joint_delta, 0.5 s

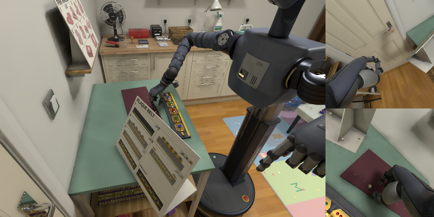R joints 25 79 -58 122 27 -46 66, 431 -334 69, 0 3 -100, 100 0 0, 11, tips 15 28 125, 15 66 126, 6 43 74, -10 40 66, -22 39 60. L joints 68 95 -36 127 91 -83 34, 398 384 414, 0 0 -100, -100 0 0, 0, tips 33 -78 94, 28 -110 122, 5 -40 64, -10 -38 59, -22 -37 55. Torso joints 774. Base. Camera 729 474 718, -31 -72 -62, -93 37 3

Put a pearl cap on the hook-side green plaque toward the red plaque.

R509478502480500484479501t500500500i500500500m500500500r500500500l500500500 L500499500499500499500500t500500500i500501500m500500500r500500500l500500501 B500500500
